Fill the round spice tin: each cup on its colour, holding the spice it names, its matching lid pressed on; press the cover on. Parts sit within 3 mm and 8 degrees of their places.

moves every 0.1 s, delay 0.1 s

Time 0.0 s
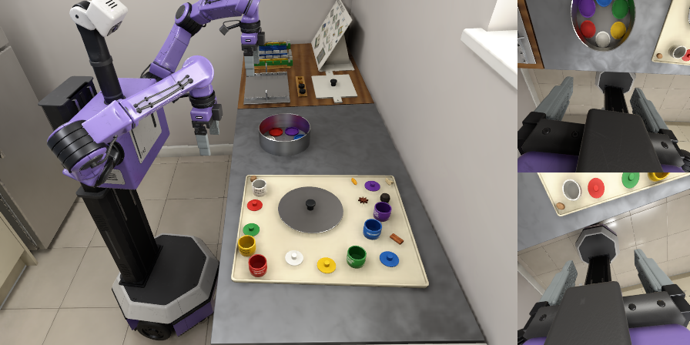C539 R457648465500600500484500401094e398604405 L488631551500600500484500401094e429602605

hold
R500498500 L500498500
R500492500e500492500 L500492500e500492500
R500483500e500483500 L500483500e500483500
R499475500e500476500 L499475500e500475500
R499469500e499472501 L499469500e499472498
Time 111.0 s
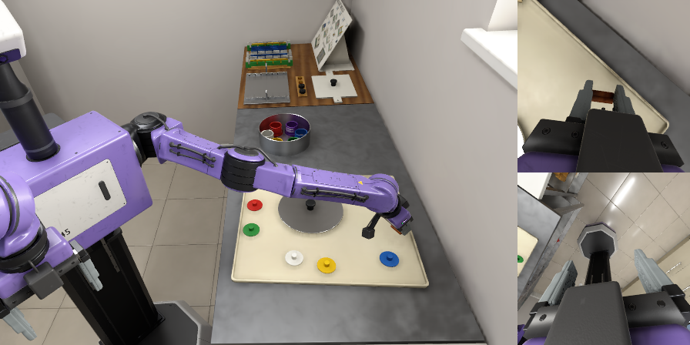C539 R418622322500600500432500426094e336578305 L590695422547585525548500412035e483628409

L469487557501482500500e489480486
L467496561501481501500e490487490
L467499561501481501500e495491495
L466500561500481501500e498492499
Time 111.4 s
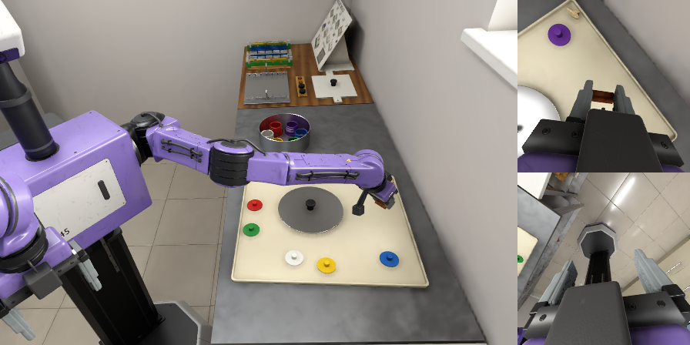C539 R418622322500600500432500426094e336577305 L580687440541585533564499423035e478619404

L466499561500481500500e500494501
L466500562500481500500
L466500562501481500500
L466500561501482500500
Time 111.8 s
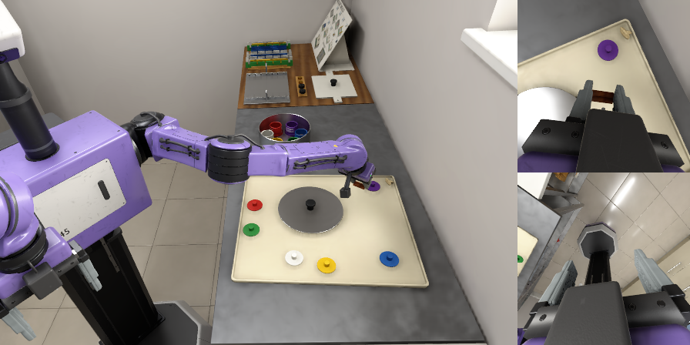C539 R418622322500600500432500426094e336578305 L568687462532585542580499439035e478617404

L466501560500482500500e509499512
L466500560500482501500
L466500560500481501500
L465500560501481501500
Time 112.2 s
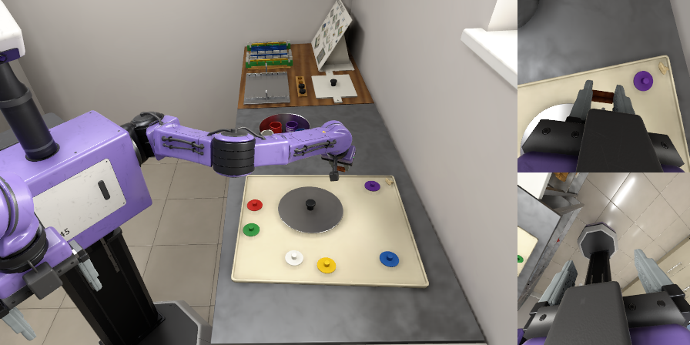C539 R418622322500600500432500426094e336578305 L556687483522585548591499459035e481615408

L465500559500481500500e513500522
L465500559500482500500e513503523
L466499559500482500500
L466500559501482500500
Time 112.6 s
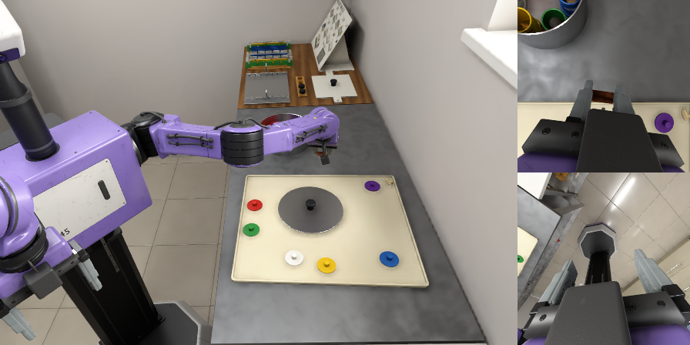C539 R418622322500600500432500426094e336577305 L544687504510585551598500481035e485615416

L466500559501482500500
L466500559500482500500e513506536
L466500558500482500500e512508539
L466500558500482500500e511510543
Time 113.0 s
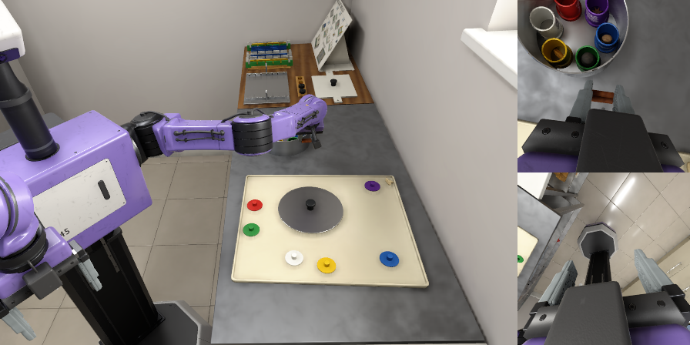C539 R418622322500600500432500426094e336577305 L532688525498585553600500503035e491616428

L465500558500482500500
L465499557500482500500
L466499557501482500500
L467500556501482500500
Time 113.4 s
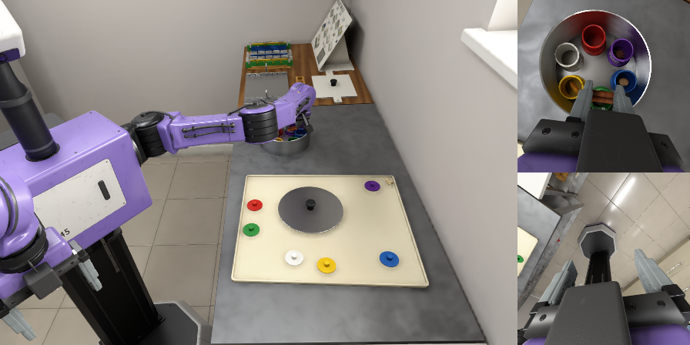C539 R418622322500600500432500426094e336578305 L520688546486585551597500526035e494619444

L470500550501484500500e497510547
L475500542500487500500e495510542
L483499529500491499500
L489499518500495499500
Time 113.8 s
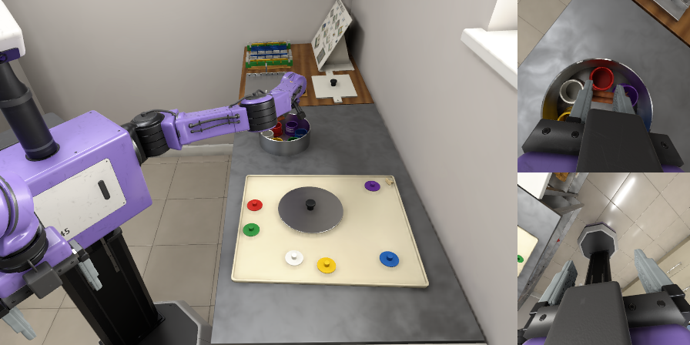C539 R418622323500600500432500426094e336578305 L509688564476585547589500545035e493622462

L495499509501498500500
hold
hold
hold
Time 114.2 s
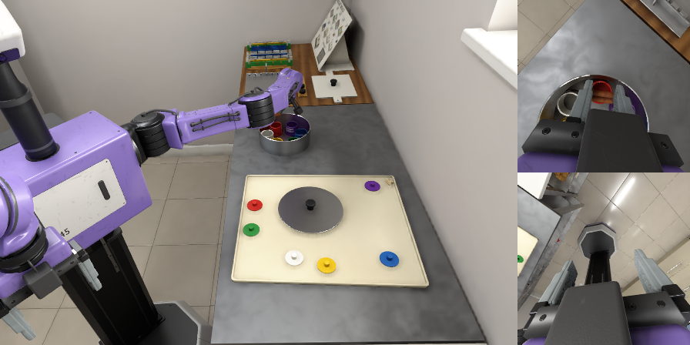C539 R418622322500600500432500426094e336578305 L506687569474585546587500549035e492623467

hold
hold
L499500499
hold
hold
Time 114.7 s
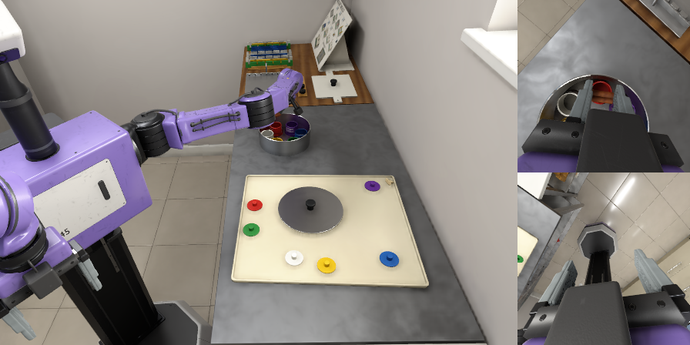C539 R418622322500600500432500426094e336578305 L506688569474585546587500549035e492623467

hold
L500513500
L500526500
L500531500
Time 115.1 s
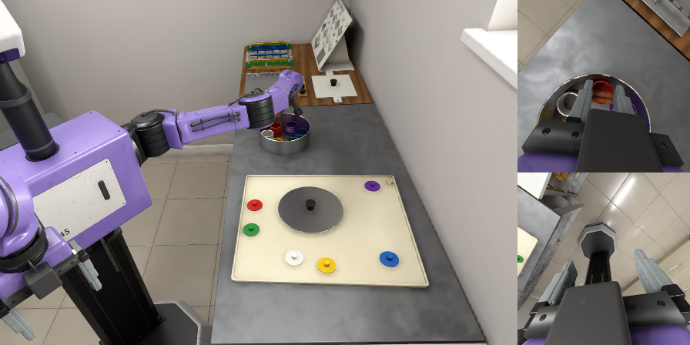C539 R418622322500600500432500426094e336578305 L506690569474585546587500549035e492624467

L500527501
L500516500
L500507500
hold
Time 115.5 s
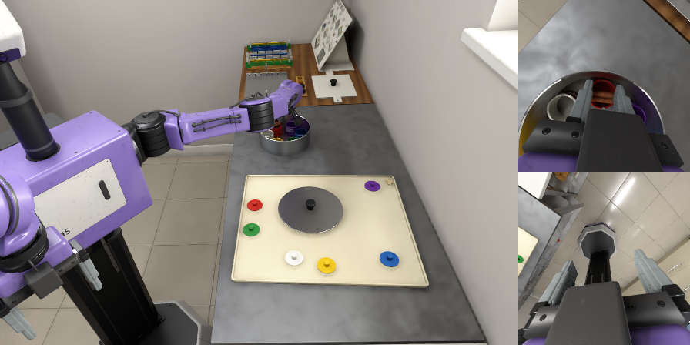C539 R418622323500600500432500426094e336578305 L506699569474585546587500549035e492628468

hold
hold
hold
L500500500500499500511
hold
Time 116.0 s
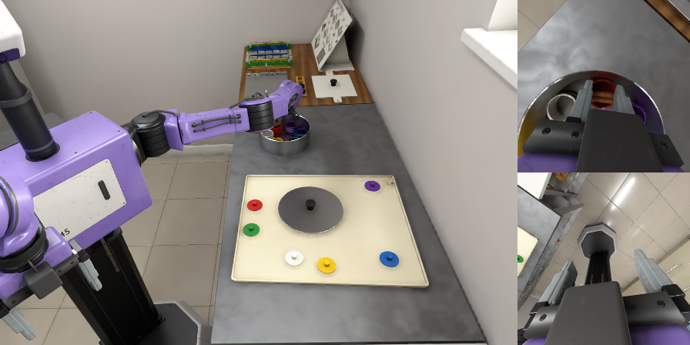C539 R418622322500600500432500426094e336578305 L506699569474585546587500549035e492628468

hold
hold
L499497500
L499482500
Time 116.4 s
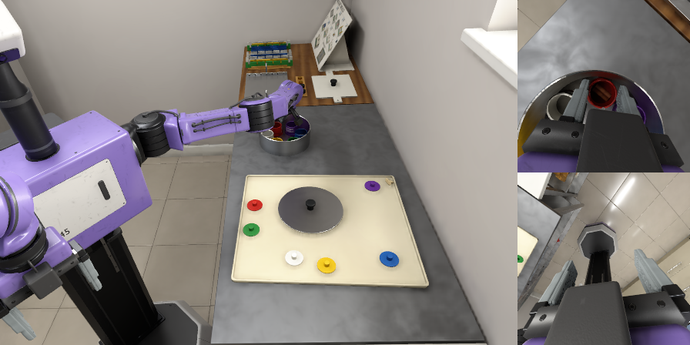C539 R418622322500600500432500426094e336578305 L506699569474585546587500550046e492628469

L502467497500502500500
L514463485500507500500e505483479
L526470470500513500500e506484465
L538482458500519500500e506488456
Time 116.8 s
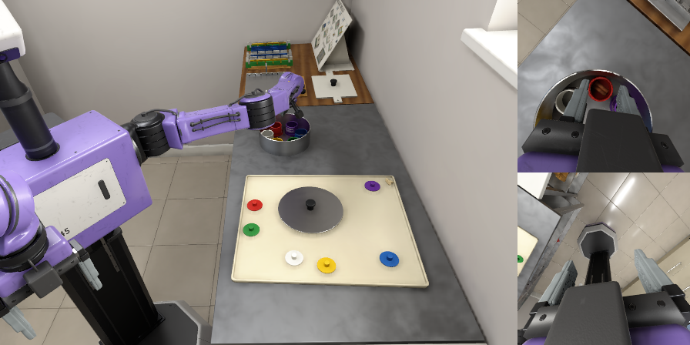C539 R418622323500600500432500426094e336577305 L508689567476585547589500545046e493624465

L544494451500522500486e504491454
L546500449500523500500e501493454
L547504448500523500500
L546505448500523500500
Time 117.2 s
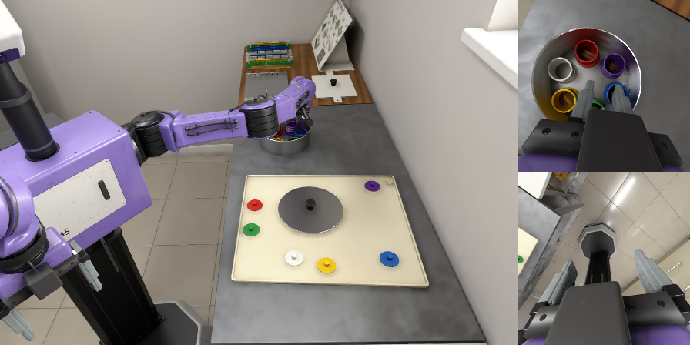C539 R418622322500600500432500426094e336577305 L524686550490585552598499520032e494620449

L547506447499523500500
L547506447500523500500e495497469
L547507447500523500500e495501472
L547508447500523500500e495503475
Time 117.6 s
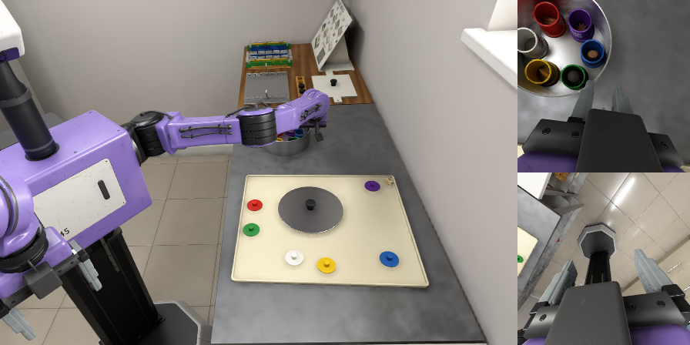C539 R418622322500600500432500426094e336577305 L541688531505585553600500491032e493618437

L547508447500523500500e495502479
L547509447500523500500e495503482
L546510446500523500500e496502486
L546511446499523500500e497504490
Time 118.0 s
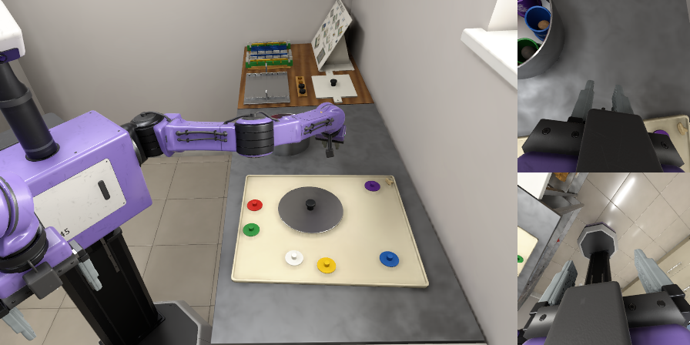C539 R418622322500600500432500426094e336578305 L558691512519584550593500464032e491619428

L546511446499523500500e498506493
L545512447500523500500e500510496
L545512447500523500500e501511500
L540511452500520499500e502512502
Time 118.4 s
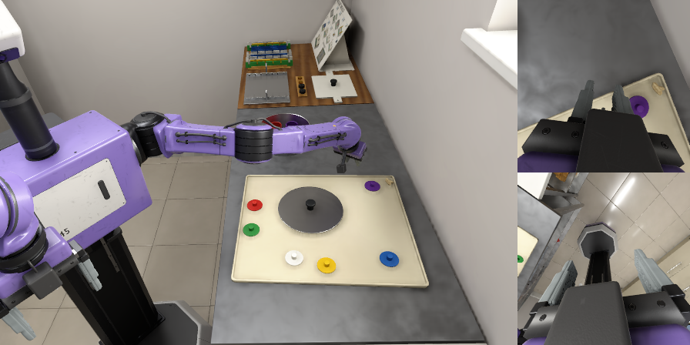C539 R418622322500600500432500426094e336577305 L574695493532585542579501439032e490621425

L534509459499517499500
L524506471499512499500
L516503482499508500500
L507501492500504500500
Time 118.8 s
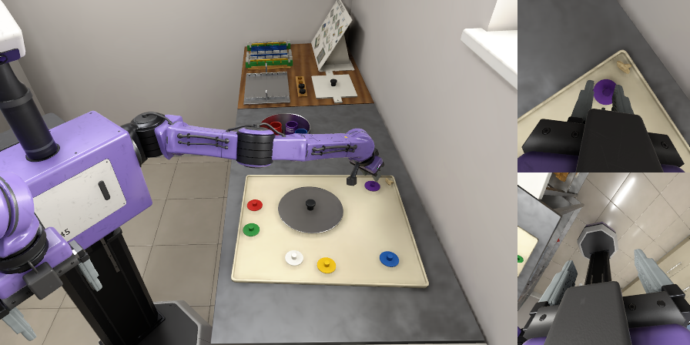C539 R418622322500600500432500426094e336578305 L586699479540585535566500425032e491625426

hold
hold
L500500500
hold
L500502500
